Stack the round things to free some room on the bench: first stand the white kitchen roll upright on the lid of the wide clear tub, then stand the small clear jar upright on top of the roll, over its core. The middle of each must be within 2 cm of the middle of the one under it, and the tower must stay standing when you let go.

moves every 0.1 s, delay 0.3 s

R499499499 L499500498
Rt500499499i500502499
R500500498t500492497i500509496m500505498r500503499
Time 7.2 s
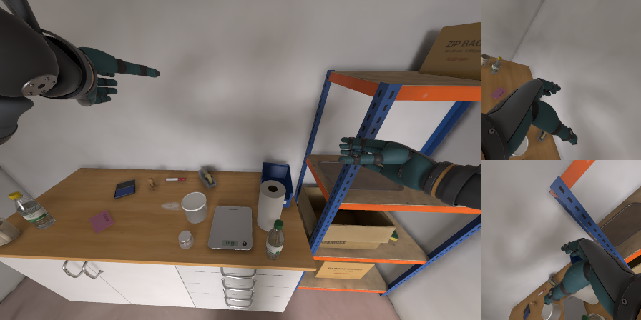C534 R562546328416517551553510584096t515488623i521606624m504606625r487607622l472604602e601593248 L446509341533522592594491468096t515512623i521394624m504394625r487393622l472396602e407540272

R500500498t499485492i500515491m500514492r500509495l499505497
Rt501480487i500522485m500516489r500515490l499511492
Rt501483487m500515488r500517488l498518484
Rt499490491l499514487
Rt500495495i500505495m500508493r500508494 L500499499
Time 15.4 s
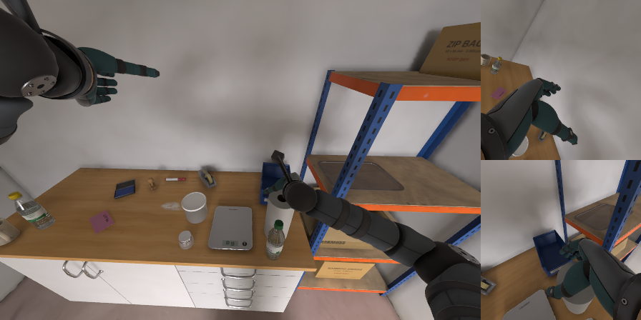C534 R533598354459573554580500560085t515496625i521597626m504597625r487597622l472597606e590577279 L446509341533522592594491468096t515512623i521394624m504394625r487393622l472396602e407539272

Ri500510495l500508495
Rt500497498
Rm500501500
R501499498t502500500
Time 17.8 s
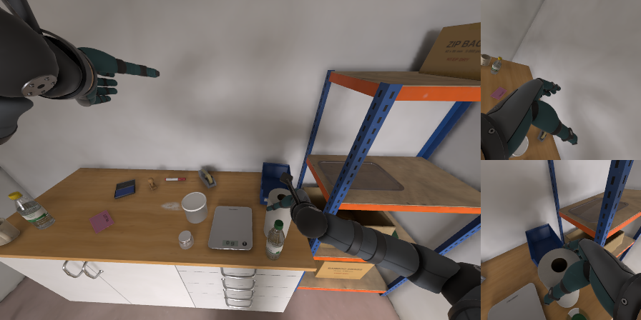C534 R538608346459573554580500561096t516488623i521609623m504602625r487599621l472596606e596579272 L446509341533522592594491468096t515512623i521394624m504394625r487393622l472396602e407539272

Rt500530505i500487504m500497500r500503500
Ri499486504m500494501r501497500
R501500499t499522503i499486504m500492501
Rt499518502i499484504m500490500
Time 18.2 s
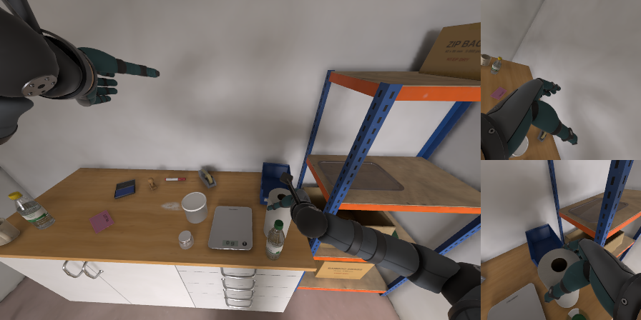C534 R538608347459573554580500560095t516494625i521607624m504601625r487600621l472598606e596579272 L446509341533522592594491468096t515512623i521394624m504394625r487393622l472396602e407539272

Rr500499500
Rm500493500r500501500
Ri500490502r500502500
hold
Ri500492502r500499500
Rt499518500i500490503m500491500r500497500l500499500
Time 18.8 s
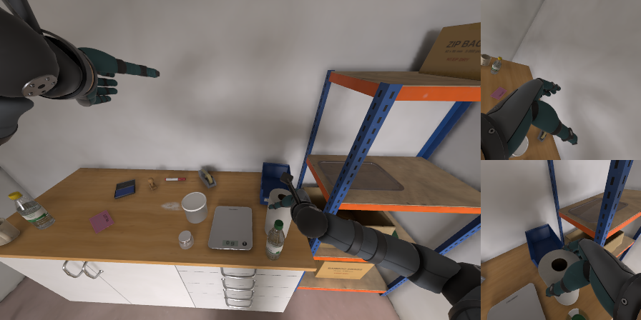C534 R538608346459573554580500560082t516501626i521600626m504597626r488599622l472598606e596579272 L446509341533522592594491468096t515512623i521394624m504394625r487393622l472396602e407539272

hold
Rt499516500i500488503r500497500
R500499499r500497500
R500495499
R500489499m500495500r499500500l499503499
R500481499t502516501r500502500
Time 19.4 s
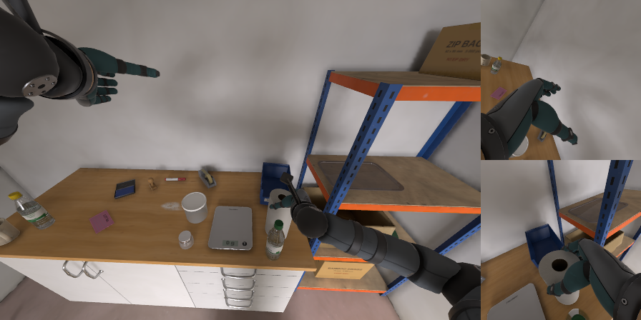C534 R539608347459573555580500560080t515502626i521600626m504595626r488595622l473594607e596579272 L446509341533522592594491468096t515512623i521394624m504394625r487393622l472396602e407539272

R500478499
R500479499
R500484498i500491502r500498500
R500491498
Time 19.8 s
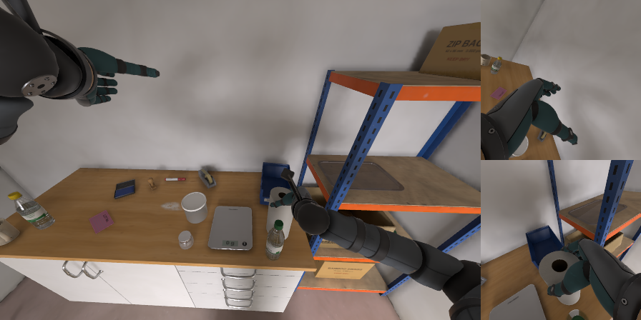C534 R539603346459573554580500560079t514502626i521599626m504594626r487595622l472596607e596577272 L446509341533522592594491468096t515512623i521394624m504394625r487393622l472396602e407539272

hold
Rt503516501r500502500
hold
R498498500
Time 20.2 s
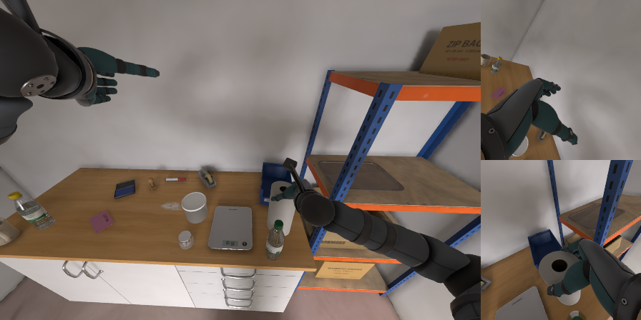C534 R539597346459573554580500560079t514502626i521599626m504594626r488594622l472596606e596575273 L446509341533522592594491468096t515512623i521394624m504394625r487393622l472396602e407539272

R494496503500499500500r500498500
R489493507500498500500
R483490511500498500500
R476486513500497500500r500502500
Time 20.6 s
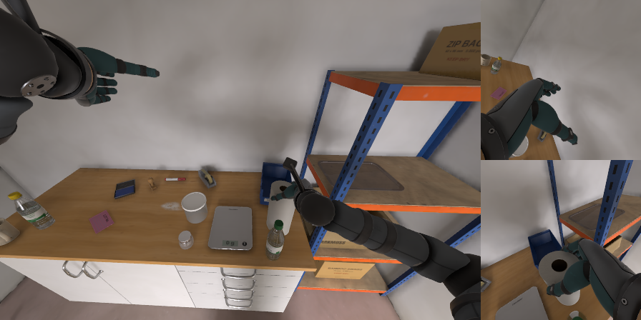C534 R538597347459573554580500561079t515502626i521599626m504594626r488596622l472596606e595575274 L446509341533522592594491468096t515512623i521394624m504394625r487393622l472396602e407539272

R468483515501495500500
R461481515501494501500
R456481512501493501500m499495500r500498500
R453481509501492500500
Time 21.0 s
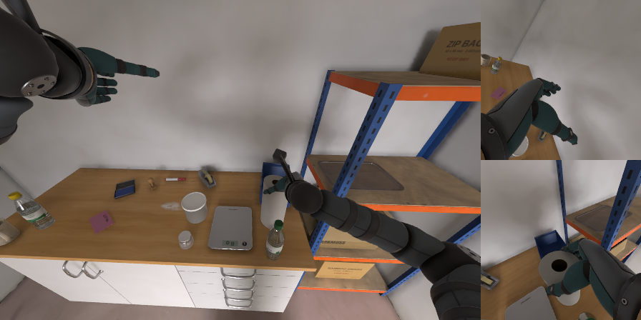C534 R529592352456573552577500564079t515502626i521599626m504594626r488595622l472596606e587575282 L446509341533522592594491469096t515512623i521394624m504394625r487393622l472396602e407539272

R452482506500491500500
R452482505500491501500r500501500
R452482506501491501500
R452483506501491501500
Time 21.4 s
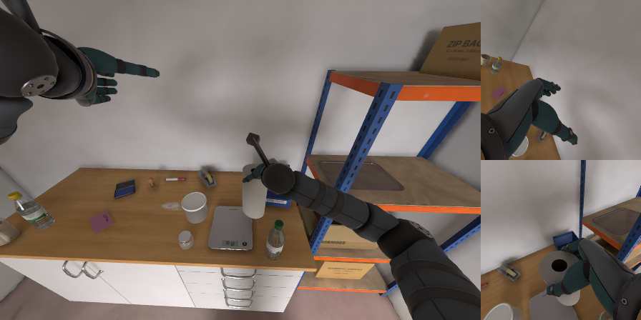C534 R509585358450573548569500572079t516502626i521599626m503594626r488594622l472596606e572571292 L446509340533522592594491469096t515512623i521394624m504394625r487393622l472396602e407539272

R452485506501491501500
R451488505501491501500e465484507
R452492505501491501500e468477505
R455496506501492500500e468472503
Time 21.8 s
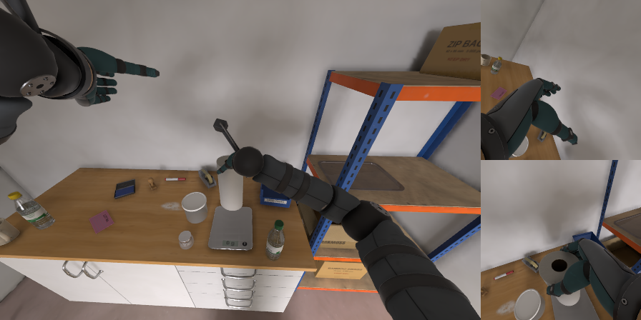C534 R488578361444572540558500581079t516502626i521599626m503594626r488595622l472596606e557566298 L446509340533522592594491469096t515512623i521394624m504394625r487393622l472396602e407539272

R461500506501494500500e469479500
R467504505501495501500i500492502r500499500e470492498
R474506504500496501500e475496497
R481507503500497501500e479496498
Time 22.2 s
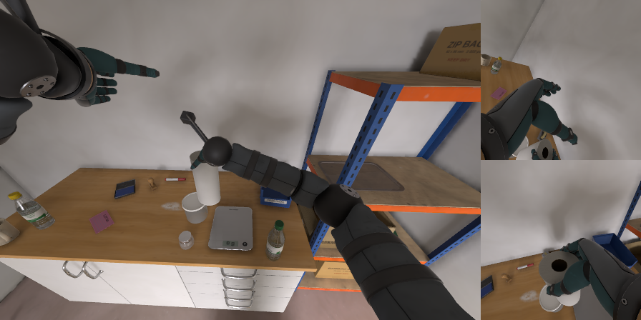C534 R466575364439572533547499588079t516502626i521599626m503594626r488595622l472596606e543556299 L446509340533522592594491469096t515512623i521394624m504394625r487393622l472396602e408539272

R487505502501498501500t501516501m501496501r500501500e484495497 Le500500500
R491503500t501517500i500491502m501494501r500498500l500499500e488497497
R497501499500499500500e491499499
hold
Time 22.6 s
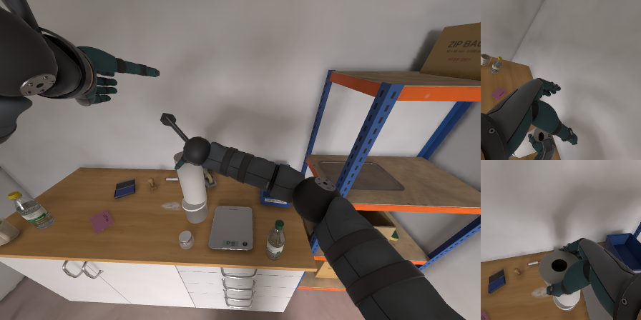C534 R455579366436571530542500591079t516502626i521599626m503594626r488594622l472596606e534554298 L447509340533522592594491468096t515512623i521394624m504394625r487393622l472396602e408539271

R502499499r500501500
hold
hold
hold
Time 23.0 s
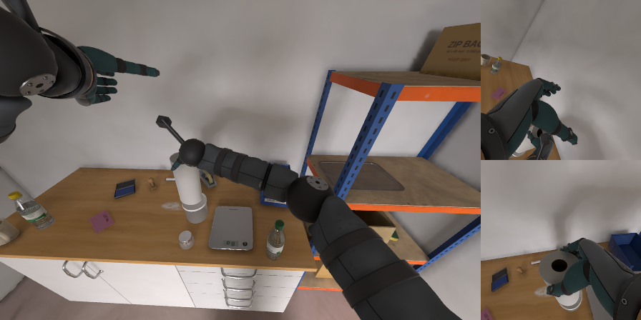C534 R453579367436571529541500591078t515503625i521599626m504594627r488593622l472595606e533553298 L447509340533522592594491468096t515512623i521394624m504394625r487393622l472396602e408539271

Rr500499500
R503499498
hold
R503498498
hold
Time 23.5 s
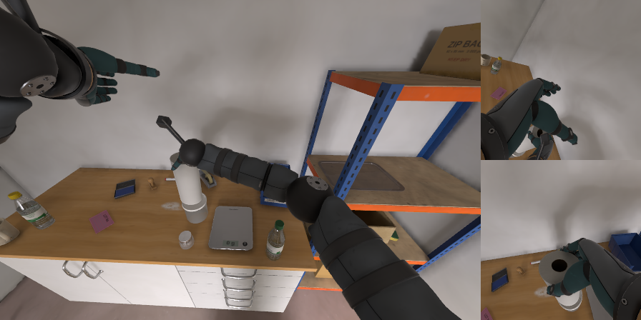C534 R453579367436571529541500591078t515503625i521599626m504594627r488593622l472595606e533553298 L447509340533522592594491468096t515512623i521394624m504394625r487393622l472396602e408539271

hold
R502500498
R503504498
R504508499500499499500e500501500
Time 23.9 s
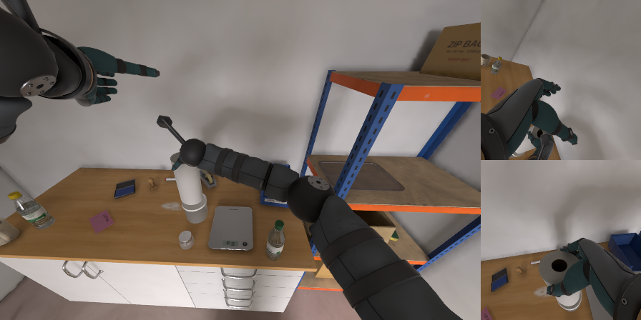C534 R453579367436571529541500591078t515503625i521599626m504594627r488593622l472595606e533553298 L447509340533522592594491468096t515512623i521394624m504394625r487393622l472396602e408539271

R503508499e498499500
R503507498501500499500e498499500
R502506498e497502500
R502504499t501512500i500494501m500496499r500501500l500499501e496502500
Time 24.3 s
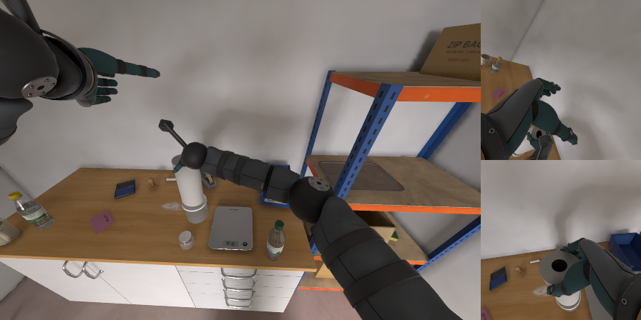C534 R454582367437572529540499591078t515503625i521599626m504594627r488593622l472595606e534554298 L447510340533522592594491468096t515512623i521394624m504394625r487393622l472396602e408539271

R501502498t500504500i500498500m500499500r500501500l500500501
Rt500500501i500501500m500501500l500501500
R502501498t500500501m500502501r500501500
Rt501501501i500503499m500503500r500502500l500503499
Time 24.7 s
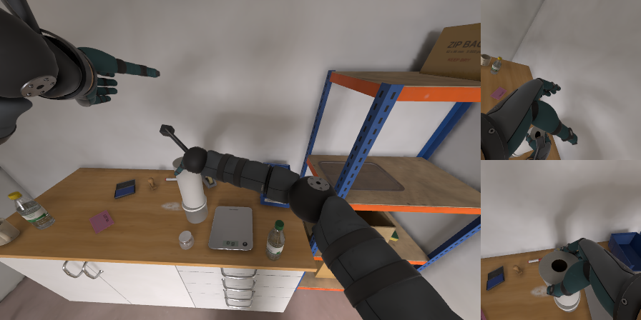C534 R454584367437572529540498591080t515501625i521599626m504593626r488593622l472595607e534554298 L447509340533522592594491468096t515512623i521394624m504394625r487393622l472396602e408539271

Rt501501500i500503499m500503500r500503500l500503498
Rt501496499i500509496m500508499r500508500l500505497
Rt500488497i499514493m500513498r500512498l500509495
Rt500486496i499515491r500511498l499512493
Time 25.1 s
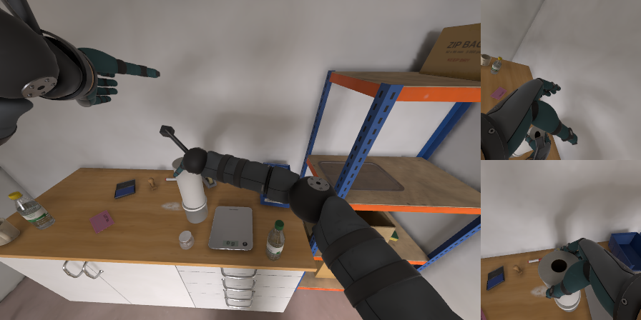C534 R454585367437572529540498591087t515497625i522601626m504596627r488595622l472597606e534554298 L446509340533522592594491468096t515512623i521394624m504394625r487393622l472396602e408539272

Rt500488496i500509494m500507498r500508498l499509495
Rt500496498i500501498l500504498
Rt500501500i500497502m500501499r500502500l500502499
R503497497t499496497i500502499m500505496r500506497l500506495 Lt500495501i500505501m500506500r500506500l500504502
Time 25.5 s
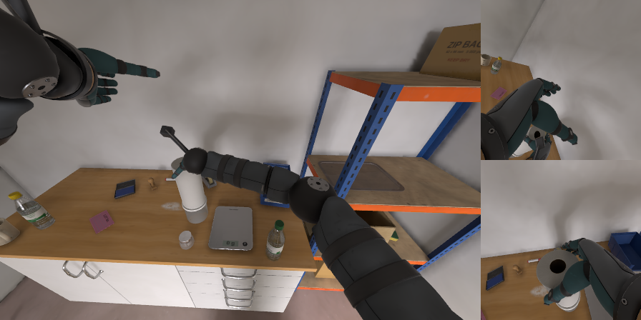C534 R454585367437572529541498591096t516484622i521615619m504609625r488608620l472605602e534554298 L446509340533522592594491468096t515512623i521394624m504394625r487393622l472396602e408539271

R507495496i500501499l500505496 Lt500489501i500511501m500511500r500511500l500508504
R512492494t500496497i500501499 Lt500489501i500512501m500512500r500512500l500508504
R517489492t500499499i500499501l499503497 Lt500494500i500505500m500505500r500505500
R522486489 Lt500495500i500504500m500505500r500505500l501504502
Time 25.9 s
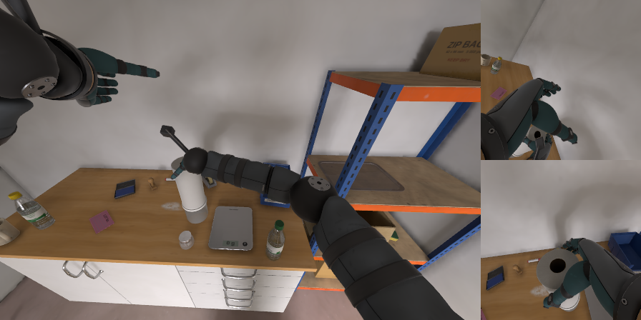C534 R455584366437572529540498591096t515480619i521615619m504613621r487614618l473609599e536554298 L447509340533522592594491468092t515507624i521400625m504399625r487399622l472400604e408539271

R527483487 Lt500493501i500503500m500502500
R531480486 L501503498t500497500i500501500r500502500l500501501
R533478484 L501510497499500501500t500495500i500502500m500501500r500501500l500501500
R531480485 L501518496497501502500t500490500i500505500m500503500
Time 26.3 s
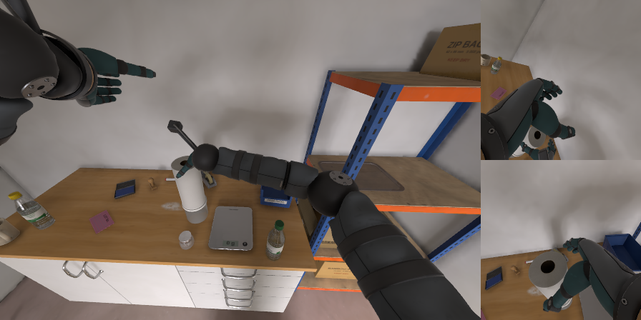C534 R464578362437572530541498591096t515479618i521614620m504614620r487615617l473609599e546551299 L447509340533522592594491468075t515498625i521408626m504407625r488407622l472406607e408539271

R527482487 L501528495496502502500t500502500i500501500m500501500
R522486489 L500537493495502503500i500499500
R516490492 L500543492494502504500i500497500
R509494495 L500547492493502504500
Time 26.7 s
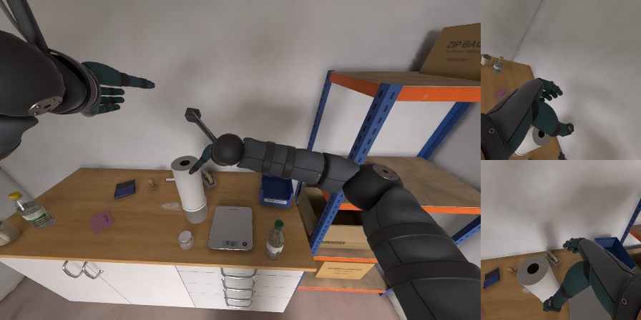C534 R476570356437572530541498591096t515479618i521614620m504614620r487615617l473609599e560546298 L446517339534526591594492467065t515491625i521412626m504409625r488408622l473410609e405543270

R504497497 L500549492493502504500e488518486
L500549492493502504500e490515486
L500548492493503504500
L501548492493503504500
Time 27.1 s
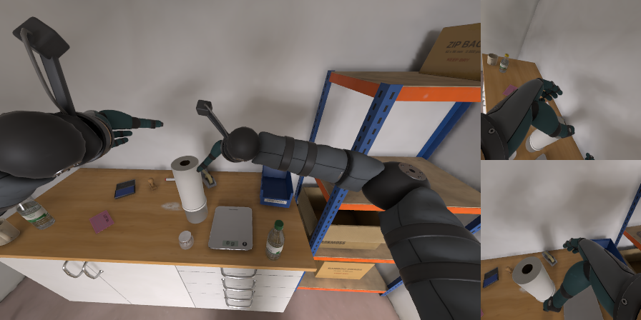C534 R481567354437572529540498591096t515479618i521614620m504614620r487615617l473609599e564545296 L446538336534536587594494465074t515497625i521409626m504409625r488408622l473410609e399551265

L501548492493502504500
L501548492493502504500
L500549492493502504500e496512489
Rl499503497 L500549492493502505500
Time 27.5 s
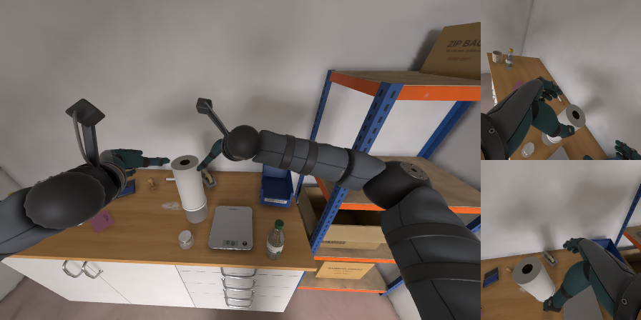C534 R481566354437572529540498591096t515479618i521614620m504614620r487615617l473609599e564545296 L446560333535547581593496462074t515497625i521409626m504409625r488408622l473410609e396558259

L501548492493503505500
L500548492493503504500
L500548492493502504500
L500548493493502504500
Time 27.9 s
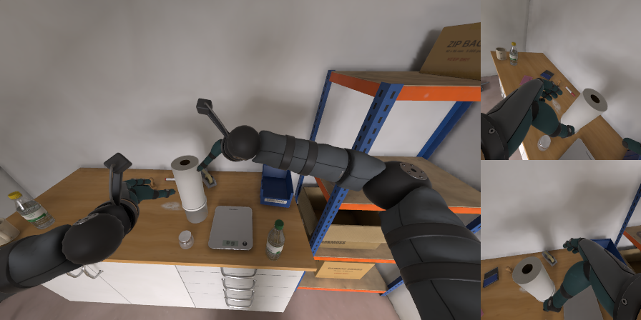C534 R481566354437572529540498591096t515479618i521614620m504614620r487615617l473609599e564545297 L445582330534557574591498459074t515497625i521409626m504409625r488408622l473410609e394564254

L501549493493502504500e502511499
L501548493493502504500
L501545493494502504500
L500540493494502503500
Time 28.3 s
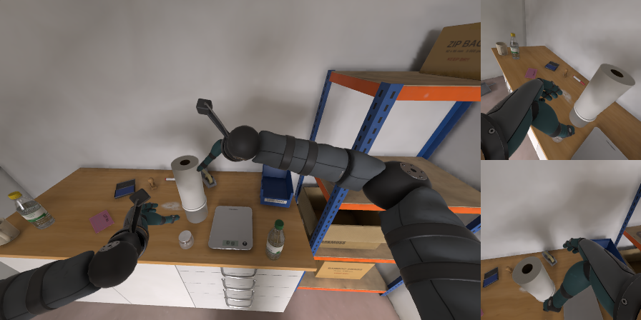C534 R481566354437572529541498591096t515479618i521614620m504614620r487615617l473609599e564545297 L445605327533567567590499456074t515497625i521409626m504409625r488408622l473410609e394570251

L500534494495502503500
L501526495496501503500
L501519496
L501511498499500501500
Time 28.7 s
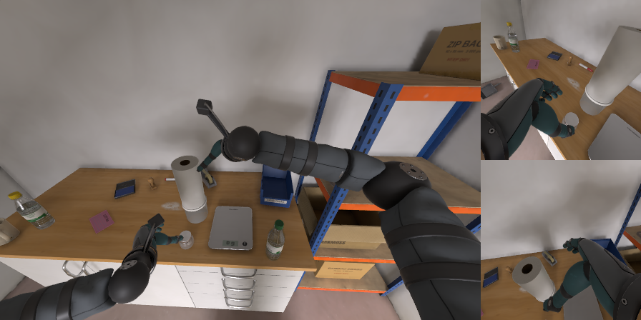C534 R481567354437572529541498591096t515479618i521614620m504614620r487615617l472609599e564545297 L444623324532574560588500453074t515497625i521409626m504409625r488408622l473410609e396576251

hold
L501500499
hold
Rl499503497
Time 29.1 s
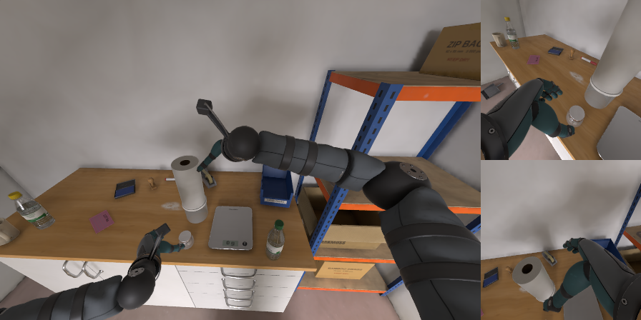C534 R481567354437572529541498591096t515479618i521614620m504614620r487615617l472610599e564545297 L444629323530576558588500453074t515497625i521409626m504409625r488408622l473410609e397578251

hold
hold
L502498499
L502498498
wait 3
L502505503
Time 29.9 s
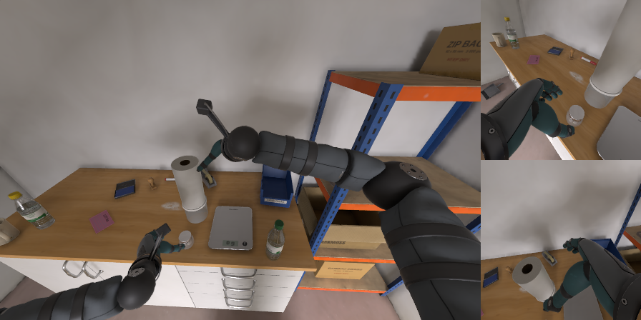C534 R481567354437572529541498591096t515479618i521614620m504614620r487615617l472610599e564545297 L445629323530576558588500453074t515497625i521409626m504409625r488408622l473410609e397578251

L504511507e506505509
L507517511e509507513
L508520514
L508522513499500500500
L507520512t500499500i500502500m500503500r500503500l499502500
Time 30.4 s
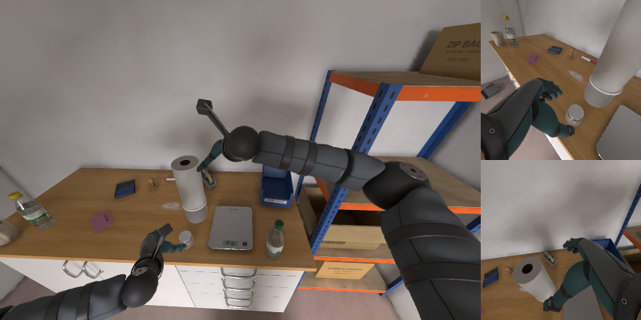C534 R481567354437572529541498591096t515479618i521614620m504614620r487615617l472610598e564545297 L446632325530576558588500453074t515497625i521409626m504409625r488408622l473410609e399580254

L506516510t500496500i500504500m500505500r500505500
L505513508i500504500m500505500r500505500
L504509506t500496500i500504500m500504500r500504500
L503506504t499500500i500500499m500501500
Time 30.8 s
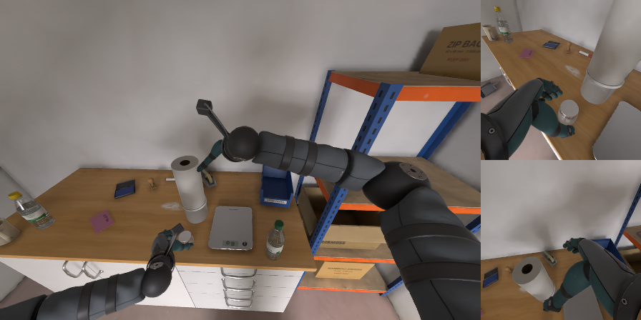C534 R481567354437572529541498591096t515479618i521614620m504614620r487615617l472610598e564545296 L449642331531576557588500453072t515497625i521410626m504410625r488409622l473413610e404585258

Lt500495500i500502500m500502500
Lt500499500m500501500
Lt500498500i500503501r500504500l499501499
Lt500494500i500506500m500503500r500507500l499504499
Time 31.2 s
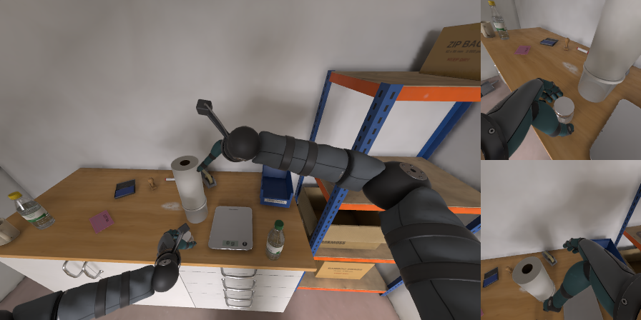C534 R481567354437572529540498591096t515479618i521614620m504614620r487615617l472610598e564545296 L450646334531576557588500453065t515494625i521413625m504414625r488414622l473415610e406587260

Lt500496500i500504500m500505500r500504500l499498499
Lt500491500i500508500m500510500r500507500l500502498
Lt500490500i500512500m500512500r500511500l500506499
Lt500489500m500510500r500507500l500509499
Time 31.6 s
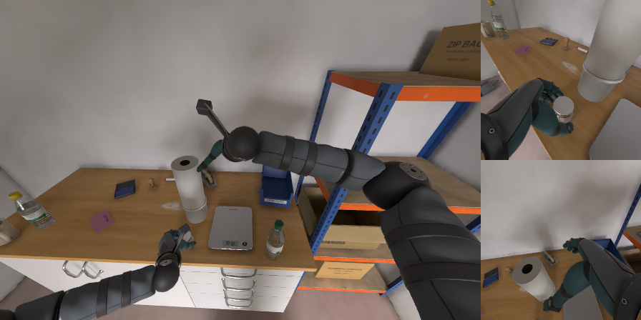C534 R481567354437572529540498591096t515479618i521614620m504614620r487615617l472610598e564545296 L450646334531576557588500453057t515489625i521418626m504416625r488419622l473419611e406587260

Lt500497499i500501499m500500499r500504500
L501500499t500492498i500499499m500501498
Lt500487497i500502499m500502498
Li500504499m500504499
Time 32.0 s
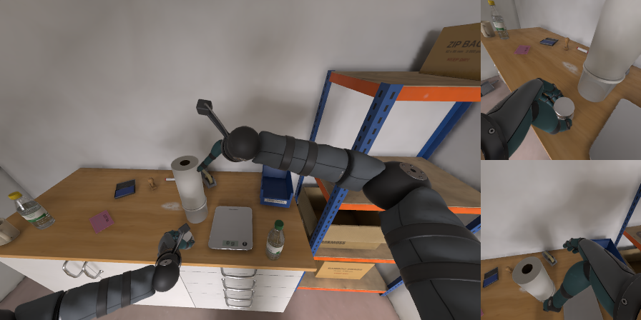C534 R481567354437572529541498591096t515479618i521614620m504614620r487615617l472610598e564545296 L450645334530576557588500453042t515483625i521428626m504425626r488428622l472425609e406587260

Lt500488498i500508499m500508499r500503500l500502500
Lm500509499l500503500
hold
L501499499t500487498
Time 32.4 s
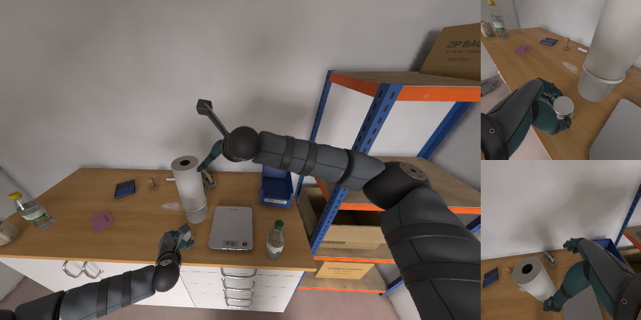C534 R481567354437572529541498591096t515479618i521614620m504614620r487615617l472610598e564545296 L450646334531576557588500453041t515481624i521427625m504423625r488429622l472427609e406587260

L501495499
L501490499501501500500
L501483500
L501479499
L501480499e497490504
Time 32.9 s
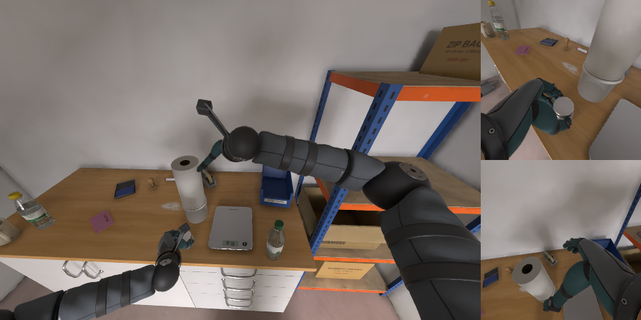C534 R481567354437572529541498591096t515479618i521614620m504614620r487615617l472610598e564545296 L450644334531576557588500452041t515481624i521428625m504424625r488430622l472429609e405587259

L500485499
L501492499
L501497499
hold
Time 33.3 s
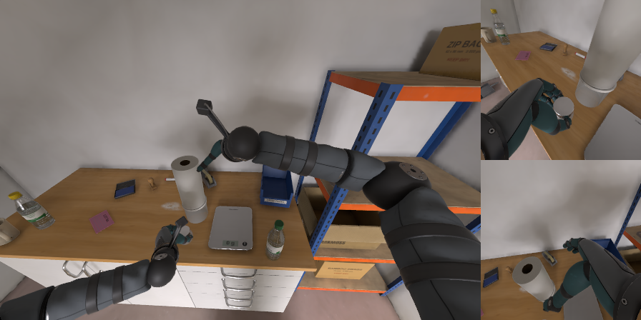C534 R481567354437572529540498591096t515479618i521614620m504614620r487615617l472610598e564545296 L450636334531576557588500452041t515481624i521428625m504424625r488430622l472429609e403583260

hold
L499494500
L497487500
L494478501
L492472501
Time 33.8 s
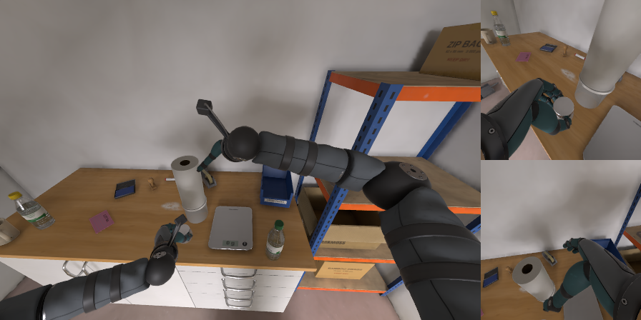C534 R481567354437572529541498591096t515479618i521614620m504614620r487615617l472610598e564545296 L450635334531576557588500452041t515481624i521428625m504424625r488430622l472429609e403582260

L490465502
L488459503
L487454503500501501500e490474497
L486452503e491475496
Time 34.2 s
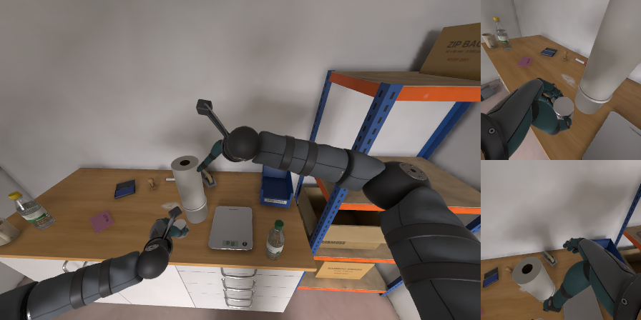C534 R481567354437572529540498591096t515479618i521614620m504614620r487615617l472610598e564545296 L447625335531576557588500452041t515481624i521428625m504424625r488430622l472429609e399577258

L486451504e493480495
L487451504e495480497
L488451506500501500500
L489451508
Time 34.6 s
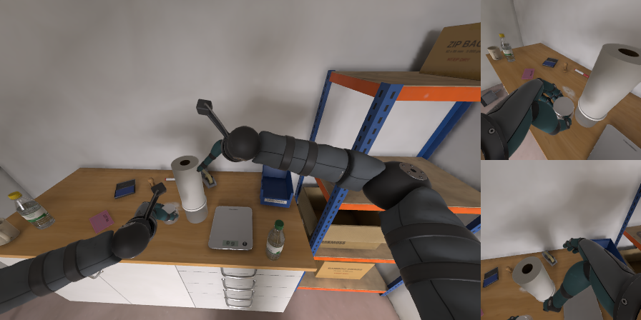C534 R481567354437572529540498591096t515479618i521614620m504614620r487615617l472610598e564545296 L440605337531576557588501452041t515481624i521428625m504424625r488430622l472429609e395567255

L492452511500501501500
L496452514
L503455520
L510461526500500501500
